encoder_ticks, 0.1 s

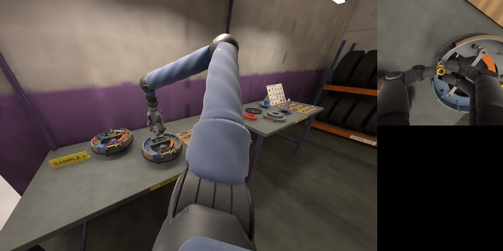R joints 5 121 -24 105 -64 25 -57, 489 -797 114, 0 0 -100, -94 35 0, 13, tips 0 -18 158, 15 17 160, -15 17 160. Torso joints 599. Base. Head -76 27. Camera 75 -98 577, 22 -86 -46, -97 -24 0
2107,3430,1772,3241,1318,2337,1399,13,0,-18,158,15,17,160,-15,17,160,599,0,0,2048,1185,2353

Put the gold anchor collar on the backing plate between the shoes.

2106,3427,1771,3242,1320,2332,1401,0,0,-16,157,15,14,159,-15,14,159,599,0,0,2048,1185,2353
